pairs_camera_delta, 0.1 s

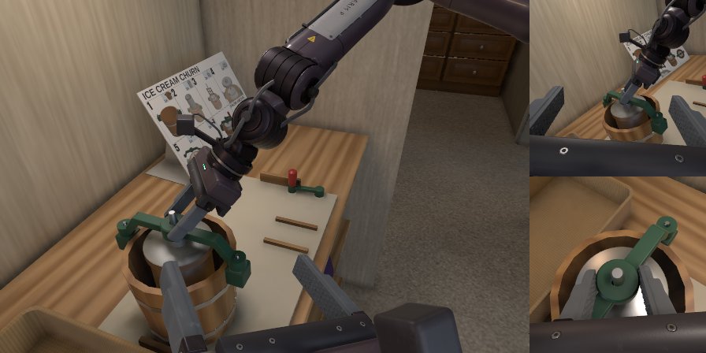R -142 74 582, -65 72 22, -31 -53 79, 43. L -15 80 296, -43 -44 79, 86 7 50, 110. Camera 615, -2 -83 -56

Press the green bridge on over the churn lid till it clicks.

R: position x=+0 y=-1 z=-1 rotation rx=+0.2 ry=+0.2 rz=+0.6 grip=+25 | L: position x=+0 y=+0 z=+0 rotation rx=+0.0 ry=+0.0 rz=-0.1
